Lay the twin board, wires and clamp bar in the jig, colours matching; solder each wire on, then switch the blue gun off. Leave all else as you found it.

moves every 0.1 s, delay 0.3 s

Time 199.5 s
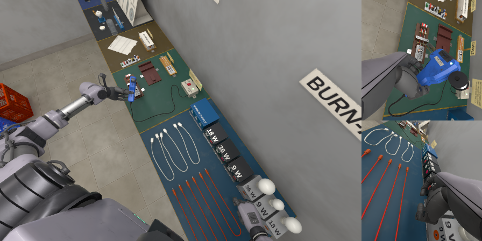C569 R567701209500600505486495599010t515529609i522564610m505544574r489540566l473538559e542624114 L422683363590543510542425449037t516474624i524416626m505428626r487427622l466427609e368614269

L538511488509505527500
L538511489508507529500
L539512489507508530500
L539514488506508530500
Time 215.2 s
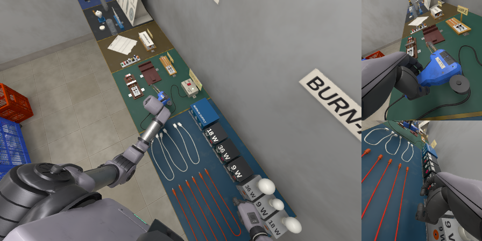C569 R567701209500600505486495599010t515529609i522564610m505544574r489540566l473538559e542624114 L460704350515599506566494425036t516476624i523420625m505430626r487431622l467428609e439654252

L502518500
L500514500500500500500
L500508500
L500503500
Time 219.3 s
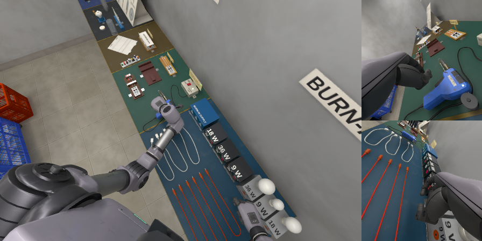C569 R567701209500600505486495599010t515529609i522564610m505544574r489540566l473538559e542624114 L465698348485597519559524423000t542440609i522430628m505439620r488440618l469440610e451653246

Li499509498m500511491r501511492l502511494
Lm500510491r501510491l502511494
Lt501500501m500509490r501510491l502510493 B500501500
Lm500508490r501509490l502510492 B504507496
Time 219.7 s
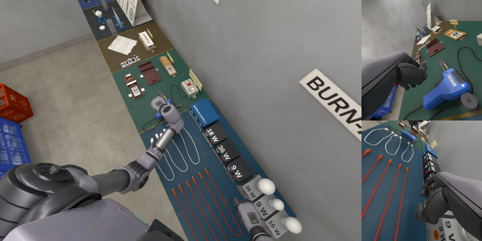C569 R567701209500600505486495599010t515529609i522564610m505544574r489540566l473538559e542624114 L465698348485597519559524423000t541425598i521444625m505454610r489456609l472456605e451653246

Lt501501501m500507489r501508490l502508493 B509518490
Lt500500501m500507489r500507489l501505494 B517531483
Lm500506489r500506489l501503495 B522542477
Lt499499499m500504491r500505489l500502496 B527551472
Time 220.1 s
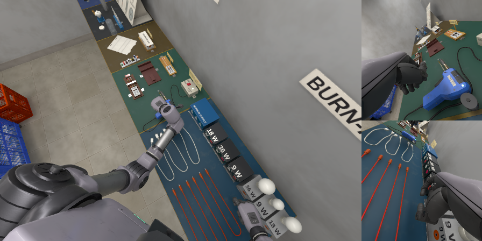C569 R567701209500600505487495599010t515529609i522564610m505544574r489540566l473538559e542624114 L466698348486597519558524422000t541425598i521448624m505466598r490468597l475469595e451653246

L500500501m500501493r500503491l500502496 B529556470
Lm500499495r500501493l500501496 B530556470
Lt500500498m500499496r500500495l500501496 B528551472
Lm500498496r500499496l500501496 B525545474
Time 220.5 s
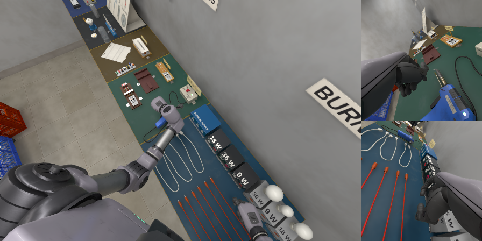C569 R565700213500600505488495599010t515529609i522564610m505544574r489540566l473538559e541623116 L466697353486597519557524421000t541424599i521448624m505473584r490476583l476473589e450652249

Lm500498495r500499496l500501496 B519536480
Lm500498496r500498496l500501496 B512524486
Lm500498496r500498496l500500496 B505511494
Lm500498496r500498496l500500496
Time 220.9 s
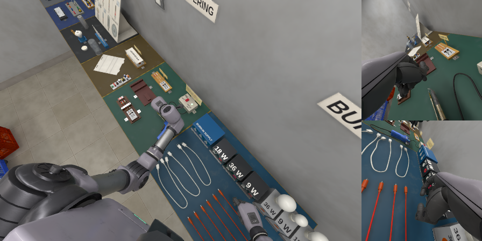C568 R567698214500600505488495599010t515529609i522564610m505544574r489540566l473538559e543621118 L468695355486597520557524422000t541424596i521448624m505471578r490476576l476475584e453651251

Lm500498496r500498496l500500496
Lm500498496r500498496l500500496
Lm500497497r500498496l500500496
Lm500497497r500498497l500499496
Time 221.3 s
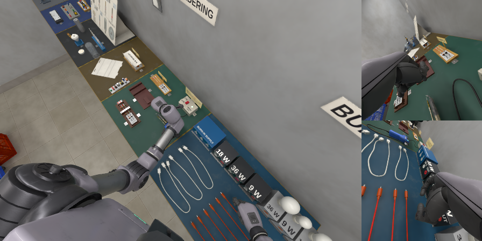C569 R572697210500600505487495599010t515529609i522564610m505544574r489540566l473538559e546621115 L470694349486597519558524422000t541424596i521448624m505468573r490473571l476475578e455650248

Lm500497497r500497497l500499497
Lm500497497r500497497l500499497
Lm500497497r500497497l500499496
Lm500497497r500497497
Lt500500501r500497497l500499496
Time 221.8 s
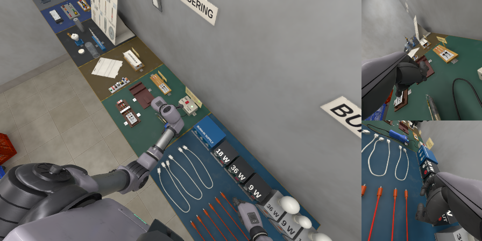C569 R572702209500600505487495599010t515529609i522564610m505544574r489540566l473538559e547626114 L471699348486597519558524422000t541424596i521448624m505464568r490470565l476475572e456655246

L502500501500502500500r500497497l500499497
L507500502500505499500r500497497l500499497
L513500504501510498500l500498497
L518500506502516497500l500498497
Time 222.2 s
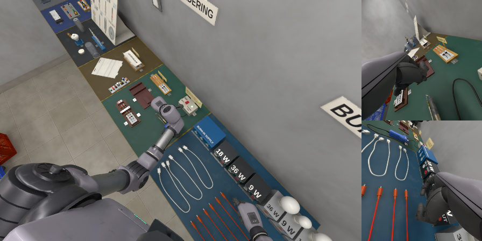C569 R572702209500600505487495599010t515529609i522564610m505544574r489540566l473538559e547626114 L471699348486597519558524422000t541424596i521448624m505460564r489466561l475473568e456655246

L520500506503521496500l500498497
L521500506505525495500l500498497
L520500507507529496500l500498497
L519501506508530496500l500498497
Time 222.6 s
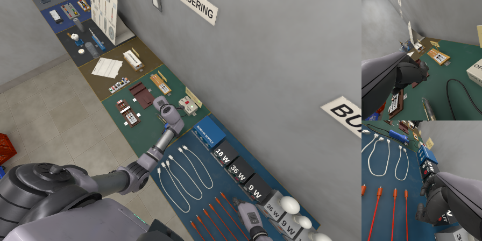C569 R572702209500600505487495599010t515529609i522564610m505544574r489540566l473538559e547626114 L477699350491597522547524415000t541424597i521448624m505460564r489463558l475471564e456655245

L518500506508529497500l500498497
L518500506508529497500l500498497
L517500506508527498500l499498497
L515500506507525499500l499498498
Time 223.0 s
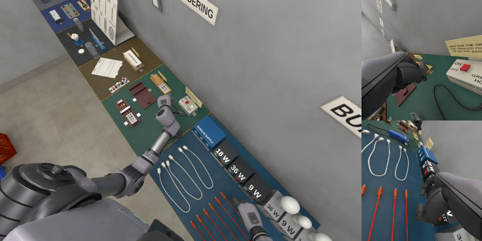C569 R572702209500600505487495599010t515529609i522564610m505544574r489540566l473538559e547626114 L485699353506595531514529405000t541424597i521448624m505460564r489463558l474469560e451656242

L514500506505524501500l499497498
L515500506504522501500l499498498
L516500506505522501500
L517500507505522501500
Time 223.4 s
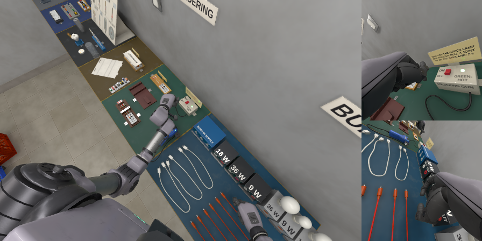C569 R572702209500600505487495599010t515529609i522564610m505544574r489540566l473538559e547626114 L493700355521591535478539411000t541424597i521448624m505460564r489463558l474466556e445657243

L517500507505521501500
L520500507505521501500
L519500506505518500500
L517500506504514500500
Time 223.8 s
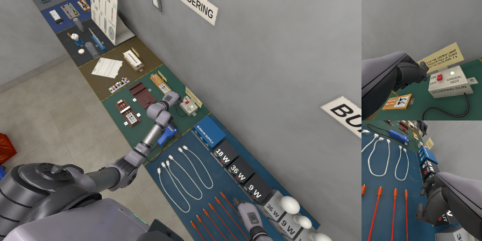C569 R572702209500600505487495599010t515529609i522564610m505544574r489540566l473538559e547626114 L500700358530589533451545425000t541424597i521448624m505460564r489463558l473464554e443656250

L512500504503509500500
L506500502
hold
hold
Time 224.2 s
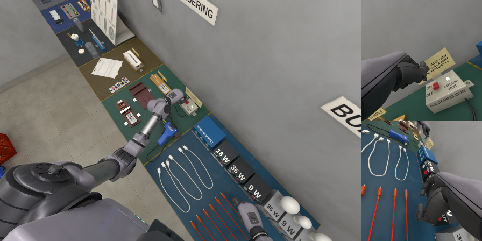C569 R572702209500600505487495599010t515529609i522564610m505544574r489540566l473538559e547626114 L508699361538587532434549443000t541424597i521448624m505460564r489463558l473464554e442654260

hold
hold
L500507500
L500515500
L500520500
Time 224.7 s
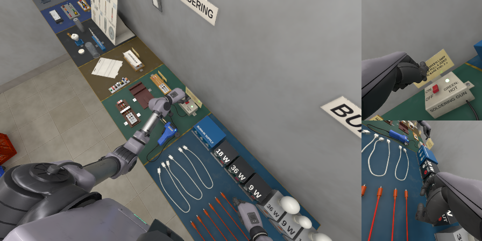C569 R572702209500600505487495599010t515529609i522564610m505544574r489540566l473538559e547626114 L510699361539587531432550446000t541424597i521448624m505460564r489463558l473464554e443653262

L500522500
L499519499
L498516498
L497513497
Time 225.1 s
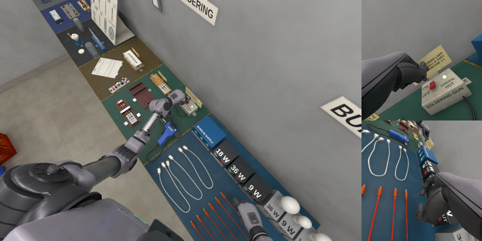C569 R572702209500600505487495599010t515529609i522564610m505544574r489540566l473538559e547626114 L510704361539587531432550446000t541424597i521448624m505460564r489463558l473464554e443653263

L495513496
L492514492
L490512490i500505499
L492505491i499510497
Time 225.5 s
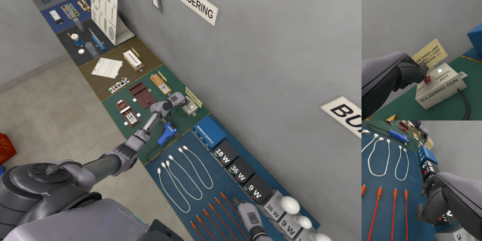C569 R572702209500600505487495599010t515529609i522564610m505544574r489540566l473538559e547626114 L509710361540586532433551446000t541424597i521447624m505460564r489463558l473464554e443653264

L495496493i499513496
L495486493
L492477492
L485469489i500501500
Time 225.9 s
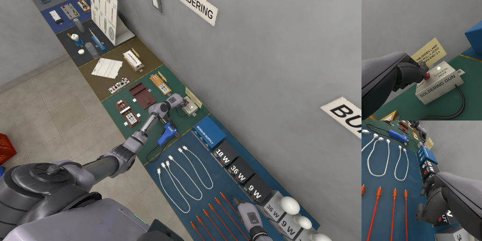C569 R571697212500600505486495599010t515529609i522564610m505544574r489540566l473538559e546621116 L504705361540586532434551446000t541424597i522438627m505460564r489463558l473464554e439648264

L477469482
L471474476
L472481476
L477487482
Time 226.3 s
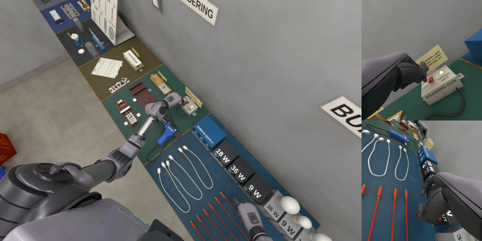C569 R572702209500600505487495599010t515529609i522564610m505544574r489540566l473538559e547626114 L503702356539587531432550446000t541424597i521451623m505460564r489463558l473464554e436655257

L484491488
L492496494
hold
hold
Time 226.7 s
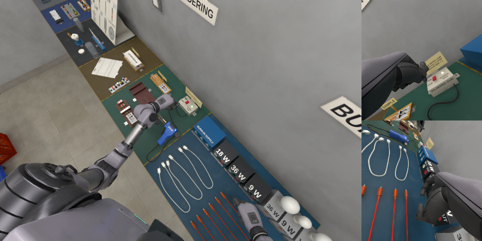C569 R572702209500600505487495599010t515529609i522564610m505544574r489540566l473538559e547626114 L492693347539587531432550446000t541424597i521451623m505460564r489463558l473464554e422655247

hold
L506502504
L512504510
L522508518
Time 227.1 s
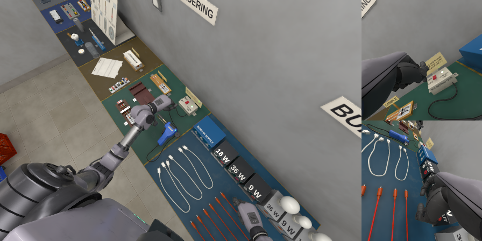C569 R572702209500600505487495599010t515529609i522564610m505544574r489540566l473538559e547626114 L490692345539587531432550446000t541424597i521451623m505460564r489463558l473464554e419654246

L529510524
L534512526
L533511525
L525509520
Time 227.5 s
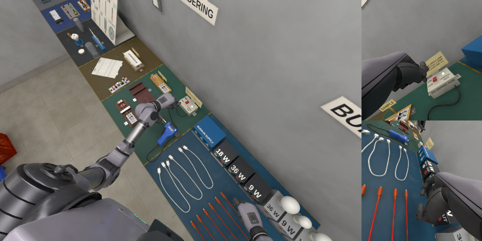C569 R572702209500600505487495599010t515529609i522564610m505544574r489540566l473538559e547626114 L496695351539587531432550446000t541424597i521451623m505460564r489463558l473464554e425655249

L516506514
L507504506
L502501502
hold
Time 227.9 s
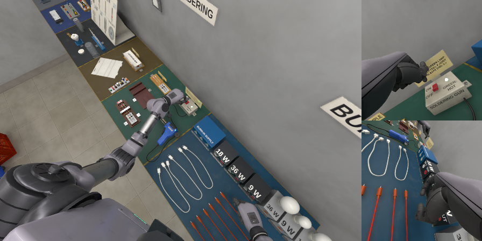C569 R572702209500600505487495599010t515529609i522564610m505544574r489540566l473538559e547626114 L508699360539587531432550446000t541424597i521451623m505460564r489463558l473464554e440654260

hold
L500500500
hold
hold
L501507501
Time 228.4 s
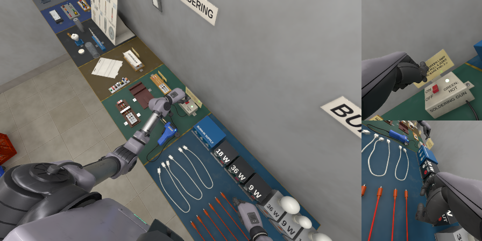C569 R572702209500600505487495599010t515529609i522564610m505544574r489540566l473538559e547626114 L510699361539587531432550446000t541424597i521451623m505460564r489463558l473464554e443653262

L502514501
L503520502
L504521502
L502519501
L499515499
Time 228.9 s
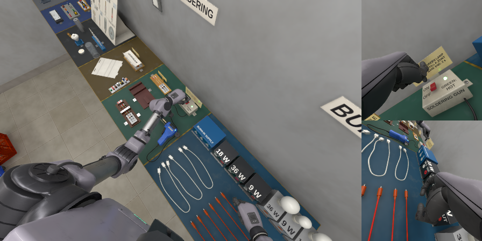C569 R572702209500600505487495599010t515529609i522564610m505544574r489540566l473538559e547626114 L510703361539587531432550446000t541424597i521451623m505460564r489463558l473464554e443653262

L496513498
L494513496
L491513493
L489512490
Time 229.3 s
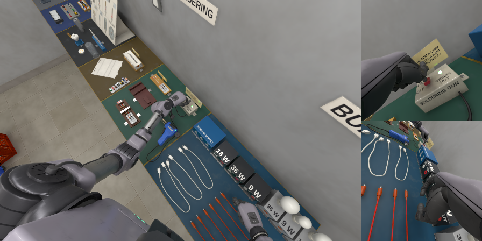C569 R572702209500600505487495599010t515529609i522564610m505544574r489540566l473538559e547626114 L511710362539586532433551446000t541424597i521450624m505460564r489463558l473464554e445652265

L491505491
L494496494
L495485494
L492476492i499508497
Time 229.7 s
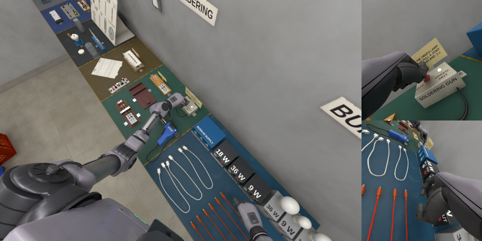C568 R570698214500600505486495599010t515529609i522564610m505544574r489540566l473538559e546621118 L506706364540586532433551446000t541424597i522440627m505460564r489463558l473464554e440648268

L485470487i500503499
L476469481
L471474477
L471480477
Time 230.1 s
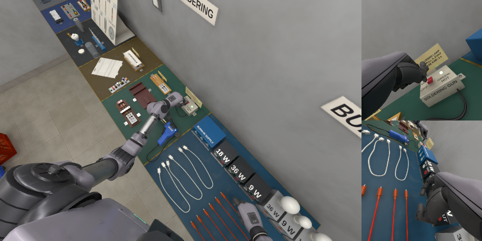C569 R572702209500600505487495599010t515529609i522564610m505544574r489540566l473538559e547626114 L506703358539587531432550446000t541424597i521451623m505460564r489463558l473464554e440654260

L477487482
L484492487
L493496494
hold
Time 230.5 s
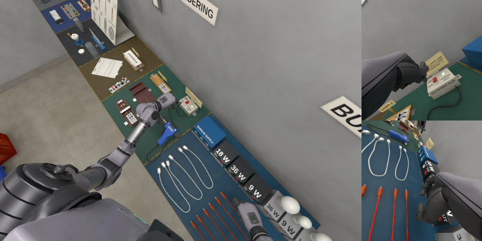C569 R572702209500600505487495599010t515529609i522564610m505544574r489540566l473538559e547626114 L494693349539587531432550446000t541424597i520452623m505460564r489463558l473464554e427655250

L500500500
hold
hold
hold
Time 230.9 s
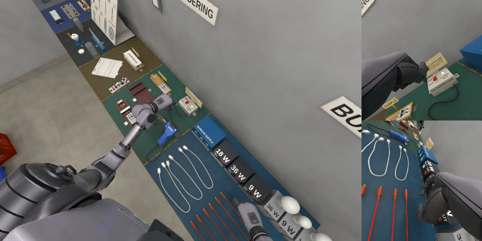C569 R572702209500600505487495599010t515529609i522564610m505544574r489540566l473538559e547626114 L492692346539587531432550446000t541424597i520452623m505460564r489463558l473464554e421654247

L505502504499499501500
L511504508498498503500
L519507515496498505500
L525510520494497506500
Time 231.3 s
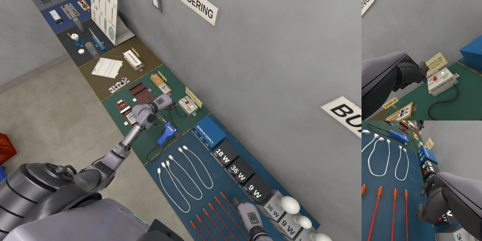C569 R572702209500600505487495599010t515529609i522564610m505544574r489540566l473538559e547626114 L492692346539587531432550446000t541424597i520452623m505460564r489463558l473464554e421654247

L531512525493496508500
L532513524493495509500
L529516521494496507500
L522518516496497505500
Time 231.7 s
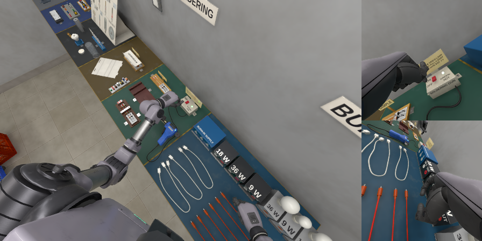C569 R572702209500600505487495599010t515529609i522564610m505544574r489540566l473538559e547626114 L500696353532591526431541440000t541424597i520452623m505460564r489463558l473464554e433655252

L513520510
L508519506
L503517503500500501500
L500512501
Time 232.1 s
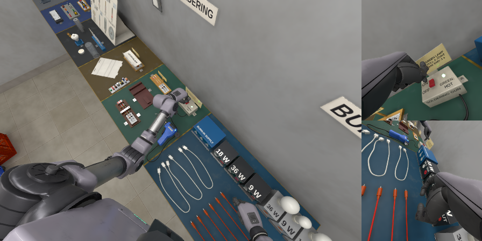C569 R572702209500600505487495599010t515529609i522564610m505544574r489540566l473538559e547626114 L510703361522595520431530434000t541424597i520452623m505460564r489463558l473464554e450653262

L499509500
L499508499
L498510498
L497512497
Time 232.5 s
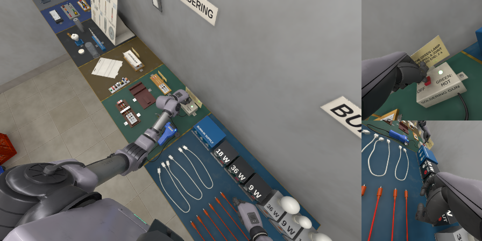C569 R572702209500600505487495599010t515529609i522564610m505544574r489540566l473538559e547626114 L511709362521596520431529434000t541424597i520452623m505460564r489463558l473464554e454651265

L496513496
hold
hold
L495514495
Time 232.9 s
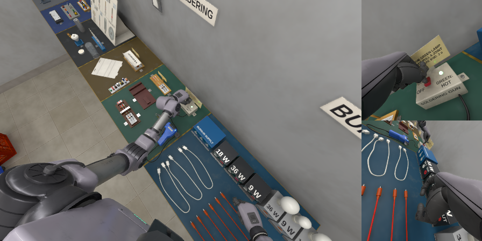C568 R571698213500600505486495599010t515529609i522564610m505544574r489540566l473538559e546621118 L509705367522595521432531434000t541424597i520455621m505460564r489463558l473464554e452647269

L494516494
L493518494
L493519493
L492520493
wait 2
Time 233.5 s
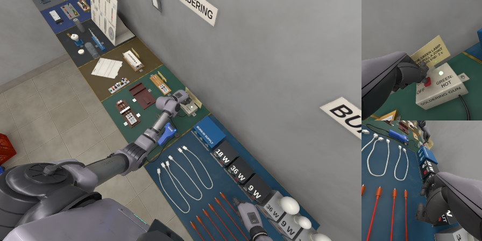C568 R571698214500600505486495599010t515529609i522564610m505544574r489540566l473538559e545621118 L509705367523595522432532434000t541424597i520456621m505460564r489463558l473464554e451647268

L492521493
L492523492
L491524492
L491526491
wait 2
L492523492
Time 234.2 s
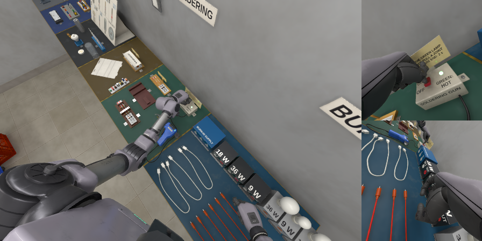C569 R571697212500600505486495599010t515529609i522564610m505544574r489540566l473538559e546621116 L509704364524595522433532433000t541424597i520456621m505460564r489463558l473464554e451646266

hold
hold
L493517493
L494510494
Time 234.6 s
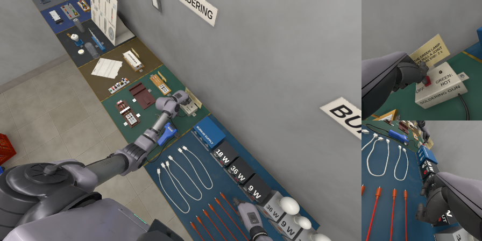C569 R571697212500600505486495599010t515529609i522564610m505544574r489540566l473538559e546621116 L509705364523595522433532433000t541424597i520458619m505460564r489463558l473464554e451646266

L496501496
L498492498
L496479497501500500500
L491469493502501499500
L480472484504502496500
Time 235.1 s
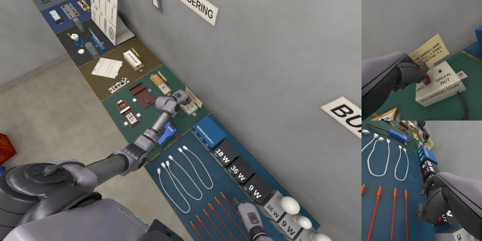C569 R571697210500600505487495599010t515529609i522564610m505544574r489540566l473538559e546620115 L509704363521596520431529434000t541424597i520454622m505460564r489463558l473464554e452646266

L473476478506504493500
L468482475508505491500
L471486477508505490500
L478491482506504492500
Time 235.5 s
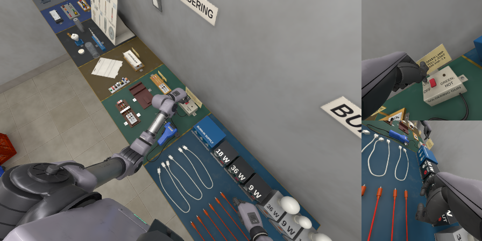C569 R572702209500600505487495599010t515529609i522564610m505544574r489540566l473538559e547625114 L507699359524594523431533436000t541424597i520453623m505460564r489463558l473464554e447654259

L485494488504503494500
L492497494
hold
hold
